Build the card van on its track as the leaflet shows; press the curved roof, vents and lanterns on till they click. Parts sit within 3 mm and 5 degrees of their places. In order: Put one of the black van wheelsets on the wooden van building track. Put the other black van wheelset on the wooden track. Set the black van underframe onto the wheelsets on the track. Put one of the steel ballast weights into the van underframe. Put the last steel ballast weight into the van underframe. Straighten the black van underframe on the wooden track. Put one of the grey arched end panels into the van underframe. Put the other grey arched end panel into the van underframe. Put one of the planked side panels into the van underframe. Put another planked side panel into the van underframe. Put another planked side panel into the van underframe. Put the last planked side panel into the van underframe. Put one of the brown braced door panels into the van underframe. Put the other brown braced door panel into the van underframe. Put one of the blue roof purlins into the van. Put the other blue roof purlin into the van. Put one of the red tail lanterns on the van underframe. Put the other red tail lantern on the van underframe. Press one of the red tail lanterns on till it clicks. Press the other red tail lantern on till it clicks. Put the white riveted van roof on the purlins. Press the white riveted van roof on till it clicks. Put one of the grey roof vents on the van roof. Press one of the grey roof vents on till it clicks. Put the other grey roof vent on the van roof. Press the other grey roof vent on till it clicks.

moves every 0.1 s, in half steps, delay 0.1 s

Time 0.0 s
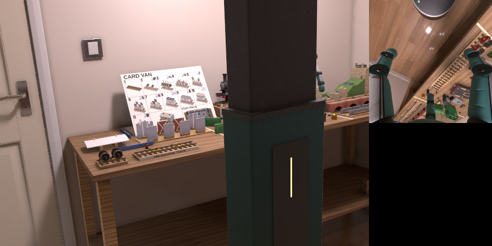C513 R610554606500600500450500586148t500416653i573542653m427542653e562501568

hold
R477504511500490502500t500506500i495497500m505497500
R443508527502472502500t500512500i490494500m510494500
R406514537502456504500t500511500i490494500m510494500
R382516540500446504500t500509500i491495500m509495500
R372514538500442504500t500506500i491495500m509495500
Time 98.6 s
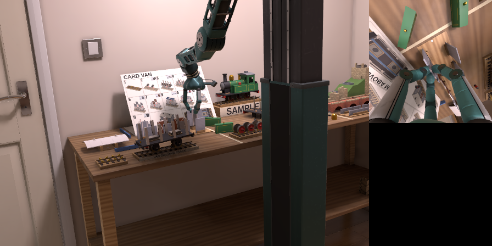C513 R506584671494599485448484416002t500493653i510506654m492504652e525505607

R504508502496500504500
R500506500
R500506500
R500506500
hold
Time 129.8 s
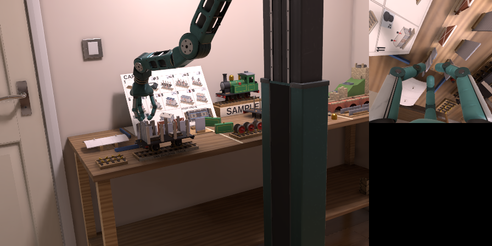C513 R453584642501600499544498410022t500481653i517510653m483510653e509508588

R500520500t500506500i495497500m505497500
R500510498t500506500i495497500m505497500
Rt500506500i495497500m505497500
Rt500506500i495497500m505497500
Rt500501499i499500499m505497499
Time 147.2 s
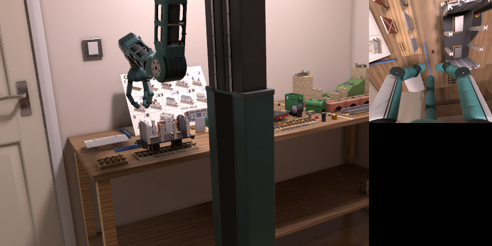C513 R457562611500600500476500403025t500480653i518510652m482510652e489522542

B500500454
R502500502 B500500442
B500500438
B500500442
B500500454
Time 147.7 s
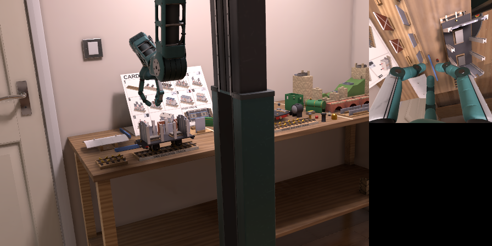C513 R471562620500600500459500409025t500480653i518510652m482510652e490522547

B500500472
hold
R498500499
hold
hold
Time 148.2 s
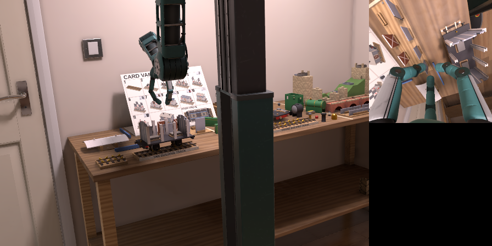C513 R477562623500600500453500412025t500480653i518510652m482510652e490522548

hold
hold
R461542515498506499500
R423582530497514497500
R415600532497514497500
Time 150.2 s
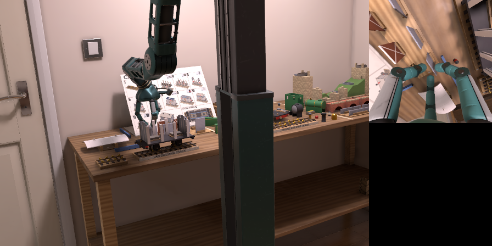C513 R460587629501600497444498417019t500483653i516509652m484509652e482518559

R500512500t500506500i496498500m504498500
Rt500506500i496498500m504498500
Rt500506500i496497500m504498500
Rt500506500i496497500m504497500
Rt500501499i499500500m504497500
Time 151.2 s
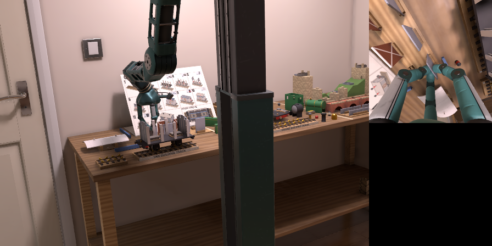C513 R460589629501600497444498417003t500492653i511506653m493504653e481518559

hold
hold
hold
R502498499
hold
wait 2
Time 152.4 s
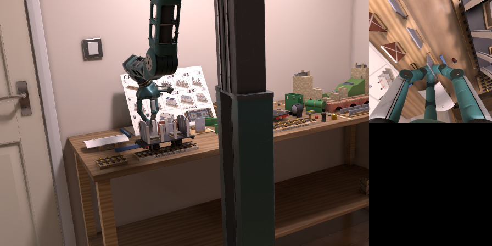C513 R463578628500600497445497417002t500493653i511506653m493504653e485520555

R561394452496496507500
R576408439496498509500
R584432431494498510500
R575468440494500508500
R554496456
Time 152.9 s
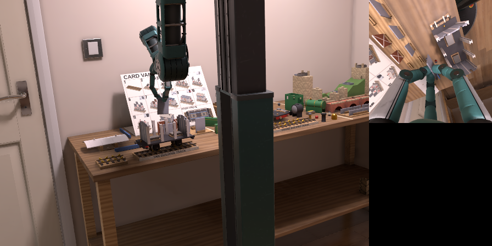C513 R480555613492600495447491416002t500493653i511506653m493504653e493522542

R529508477496502501500
hold
hold
hold
R498506501503498497500
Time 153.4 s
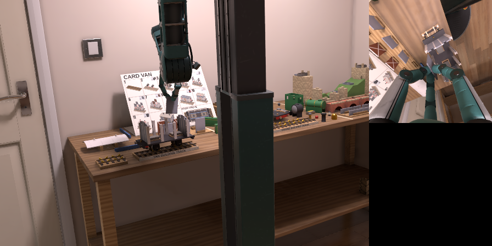C513 R486556609491599493446489416002t500493653i511506653m493504653e494523539

R498512499505498495500
hold
hold
hold
R498502501502500499500
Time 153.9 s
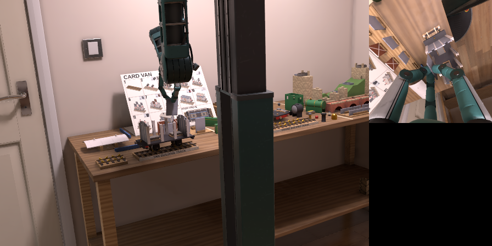C513 R485558609493600495447492416002t500493653i511506653m493504653e494523537

R498502501504502499500
hold
hold
R500500500498500499500
R499500502495502497500
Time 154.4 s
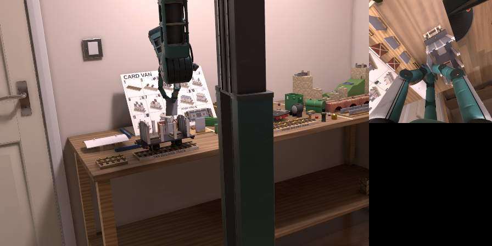C513 R485558609494600496446493416002t500493653i511506653m493504653e495523537

R499500502495502497500
hold
R500500500
hold
hold
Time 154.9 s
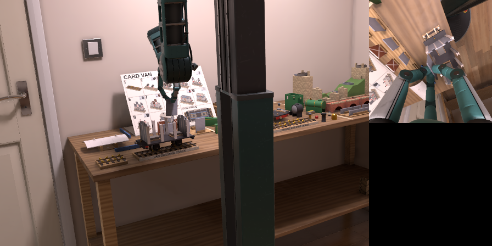C513 R485558609495600494445492417002t500493653i511506653m493504653e494523539

R501500498502498501500
R503502497503496503500
hold
hold
hold
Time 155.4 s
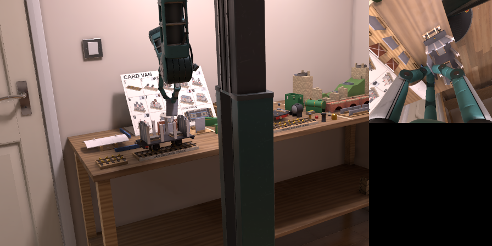C513 R485558609494600495447492416002t500493653i511506653m493504653e495523537

R500500500
R500502500
R500504500
R500506500
hold
R500502500
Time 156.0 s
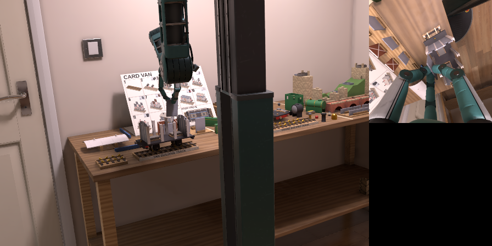C513 R485559609494600495447492416002t500493653i511506653m493504653e495523537

hold
hold
R503500503499500502500
R505502505497500503500
hold
R501504502
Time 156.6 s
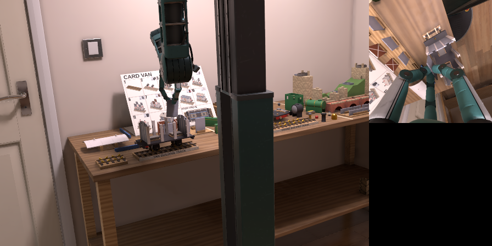C513 R486560609492599494447490416002t500493653i511506653m493504653e494523538

R500508500
R500508500
hold
R500502500
hold
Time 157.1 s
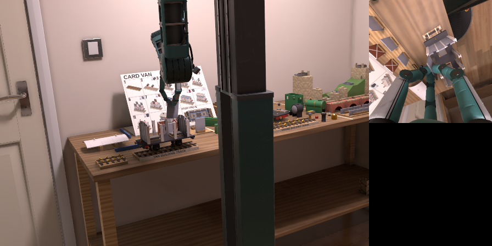C513 R486561609492599494447490416002t500493653i511506653m493504653e495523537

hold
hold
hold
R492504494509500487500
R487508489516500475500
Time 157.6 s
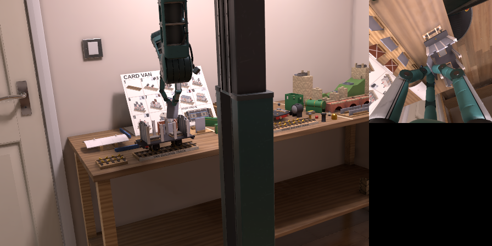C513 R486561609493600494447491416002t500493653i511506653m493504653e495523536

R487516489514500477500
R492526494507500488500
R498536499503500495500
R500540500
R501540502
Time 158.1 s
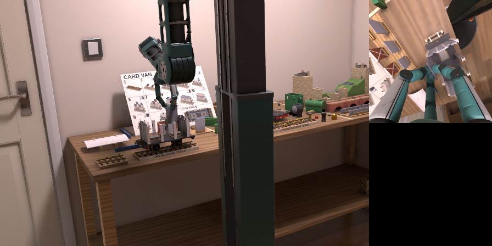C513 R484568608507600502446506416002t500493653i511506653m493504653e496523532

R500536500
R500526500
R500518500
R500510500
R500504500
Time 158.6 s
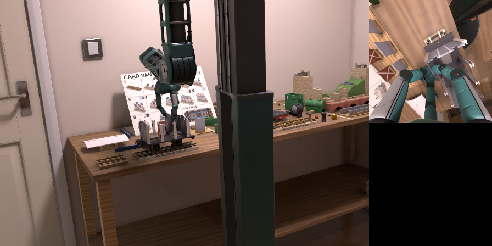C513 R484575608507600502446506416002t500493653i511506653m493504653e497523531

hold
hold
Rt500504498i496497498m503498498
Rt500501499i499499499m501499499
Rt500499500i501500500m499500500
Rt500498500i501501500m499501500
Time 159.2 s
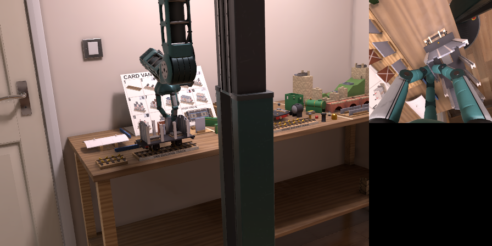C513 R484575608507600502446506416003t500492653i511506653m492504653e497523531

Rt500498500i502501500m498501500
Rt500497500i502501500m498501500
Rt500493500i504503500m495503500
Rt500493500m495503500
Ri501501500
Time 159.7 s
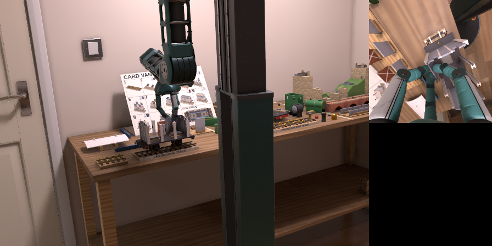C513 R484575608507600502446506416012t500487653i515508653m489506653e497523531

hold
hold
hold
R500498500
R500492500
R500484500
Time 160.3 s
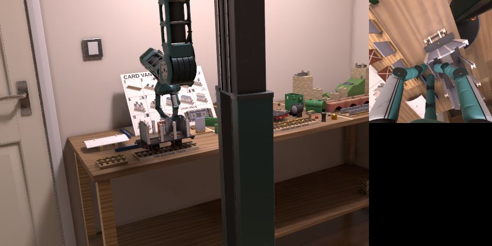C513 R484575608507600502446506416017t500483653i515509653m486508653e497523531

R500476500
R500472500
R500480500
hold
hold
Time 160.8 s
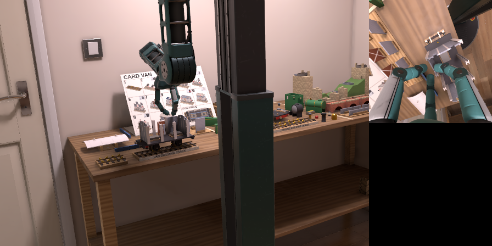C513 R484570608507600503446506416017t500483653i515509653m486508653e496523532

hold
R494488531501502502500t500497500i503501500m497502500
R486480562499502504500
R481492588500502508500t500497500
R480516599500502508500
R481544595500502508500
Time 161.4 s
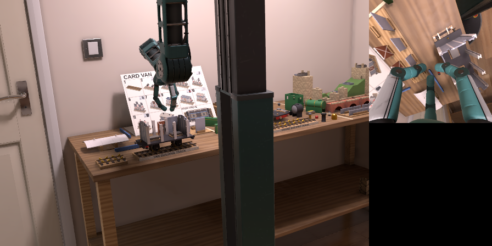C513 R481568622503600502445504417023t500480653i517510653m483510653e491522547

R483564582502502508500
R489566551
R494552524
R498530507
hold
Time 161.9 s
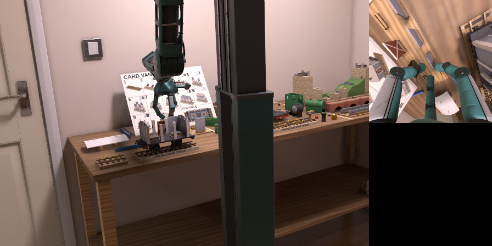C513 R478582637499600502444501417024t500480653i518510653m483510653e488519558

R499502498
hold
hold
hold
R500516500501500502500t500506500i495497500m505497500
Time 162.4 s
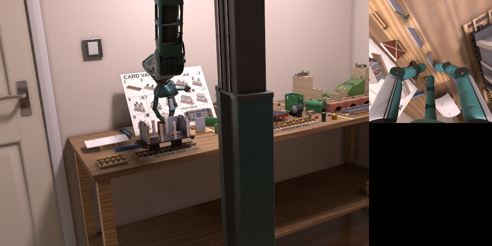C513 R478583637499600503444502417024t500480653i518510653m483510653e488519558

R500530500499500502500
R500530500t500506500i495497500
R500520500t500506500i494497500m505497500
R500512500t500506500i495497500m505497500
Rt500506500i494497500m505497500
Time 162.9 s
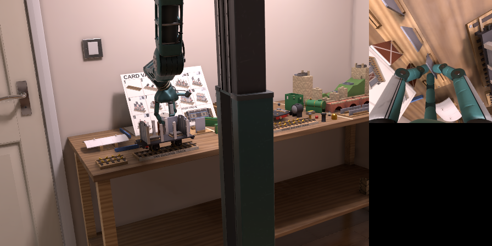C513 R478589637498600502444501417007t500489653i511506653m489506653e488519559

Rt500501499i498499499m505497499
Rt500500499m506497499
Rt500505498i493496496m505497497
hold
hold
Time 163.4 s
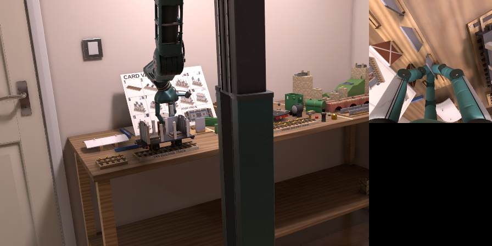C513 R478589637498600503444501417003t500492653i510506653m493504653e488519559

hold
R500482500
R499460496
R493440481499502502500
R485426463497504503500
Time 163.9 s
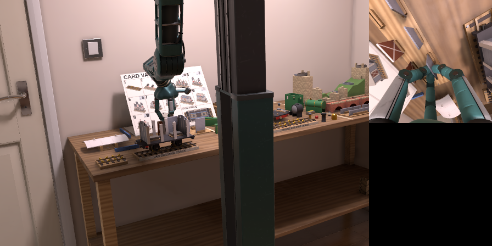C513 R477582635497600502444500417003t500492653i510506654m493504653e488520556

R478414444497504503500
R472410429495504504500
R466414416493502504500
R464424408491502507500
R461444399491500507500
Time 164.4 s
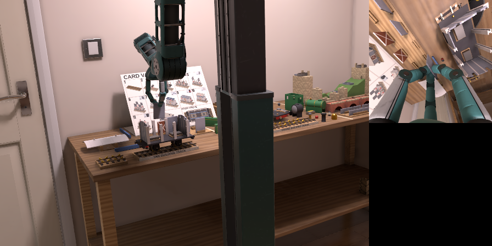C513 R469560616493600499441495419003t500492653i510506654m493504653e490522546

R458464395491498507500
R466490414493496504500
R478508442495496504500
R490512472
hold
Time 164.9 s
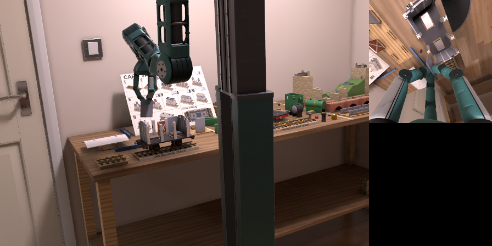C513 R462556597490599495443490418003t500492653i510506654m493504653e494523537

R498502501498500501500
hold
hold
R498504501497498497500
R497510503495496491500
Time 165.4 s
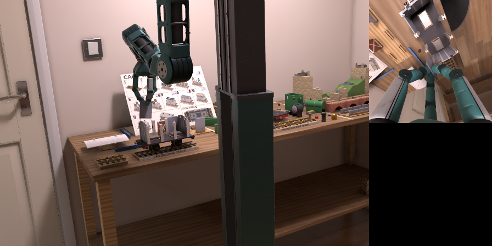C513 R462557597491599493444489418003t500492653i510506654m493504653e493523538

R497508503
hold
hold
hold
R501500498503500503500
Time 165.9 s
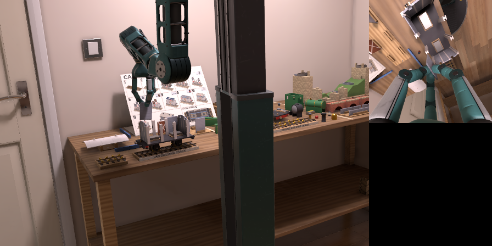C513 R461558598494599492444490417003t500492653i510506654m493504653e492523539

R503502495505500505500
R503502495
R501500498502500501500
hold
hold
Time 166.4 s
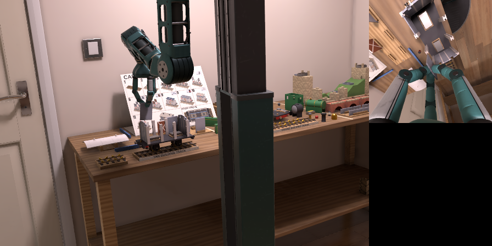C513 R462558597492600495445491417003t500492653i510506654m493504653e494523536

R500502500
R500504500
R500506500
R500506500
hold
hold
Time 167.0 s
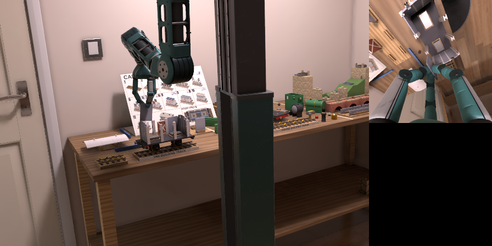C513 R462559597492600495445491417003t500492653i510506654m493504653e494523536

hold
R501500502499500496500
R502502501498502494500
R502504501
R501504502
R500506500
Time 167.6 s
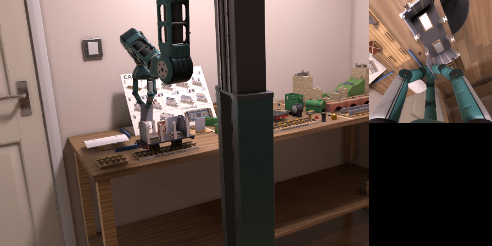C513 R462560598494600494444492418003t500492653i510506654m493504653e493523537

R500508500
hold
hold
hold
R495504497505500488500
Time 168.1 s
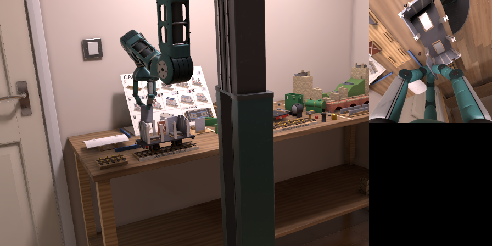C513 R462561598494600494444492418003t500492653i510506654m493504652e494523537

R488510495511498478500
R486518496509498481500
R493526496505500488500
R497534497
R500540500
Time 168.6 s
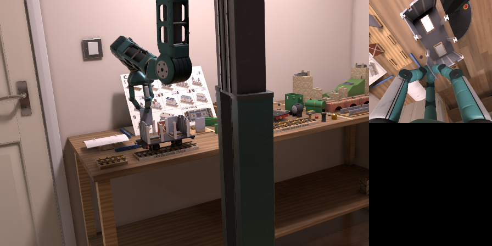C513 R460566597507600500444504417003t500492653i510506654m493504652e493523537

R502540499
R502536499
R500528500
R498520501
R500510500
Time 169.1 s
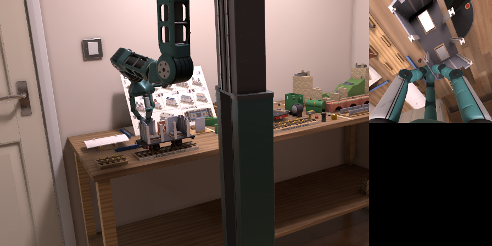C513 R461575597507600500444504417003t500492653i510506654m493504652e494523536

R500502500
hold
hold
hold
Rt500502499i496498498m502499499
Rt500499500i499500500m501500500
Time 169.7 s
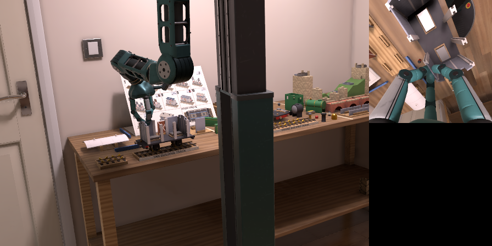C513 R460575597507600500444504417003t500492653i510506654m493504652e494523536

Ri501501500m499501500
Rt500498500i501501500m498501500
Rt500498500i502501500m498501500
Rt500497500i502501500m497502500
Rt500493500i505503499m494503500
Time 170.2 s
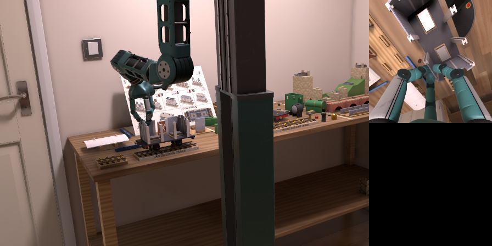C513 R460575597507600500444504417008t500489653i513507654m490506653e494523536

Ri503502499
Ri501501499
hold
hold
hold
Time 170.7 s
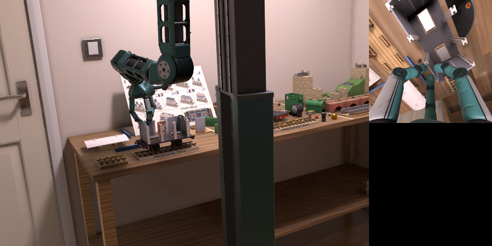C513 R460575597507600500444504417018t500483653i515509653m485508653e494523536

R500496500
R500488500
R500480500
R500472500
R500476500
R500486500
